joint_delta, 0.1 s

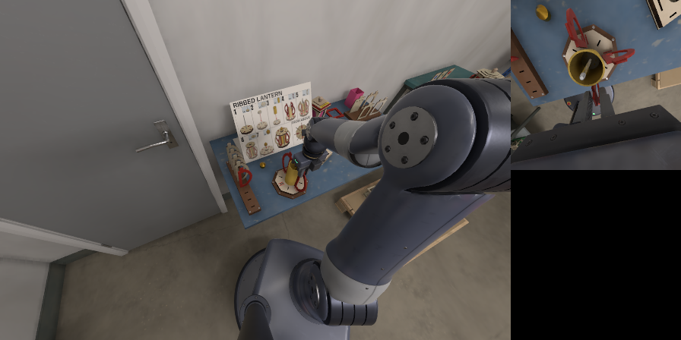R joints -20 24 102 0 54 -25, 412 129 155, -1 0 -100, 71 -71 0, 16. Torso joints 503. Base. Camera 7 179 717, 52 19 -83, 35 -94 0

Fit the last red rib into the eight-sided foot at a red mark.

R500497499500504500500
